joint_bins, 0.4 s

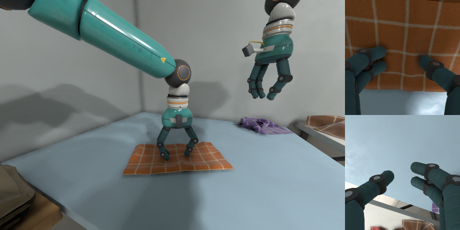R joints 138 77 -120 95 116 -75 33, 518 -314 159, -1 -1 -100, 100 1 -1, 23, tips 0 -21 145, 12 19 147, -12 19 147. L joints 116 23 -103 73 -75 64 -20, 512 -50 -22, 0 -1 -100, 0 -100 1, 46, tips 0 32 146, 12 -31 147, -12 -31 147. Torso joints 425. Base. Head -5 15. Camera 194 -8 187, 96 -8 -26, -9 -100 0

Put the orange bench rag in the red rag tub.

128 128 128 128 128 128 128 45 128 128 128 128 128 128 128 128 128 128 128 128 127 128 128 128 80 128 124 128 128 132 128 128 132 128 128 128 128 128 128 128
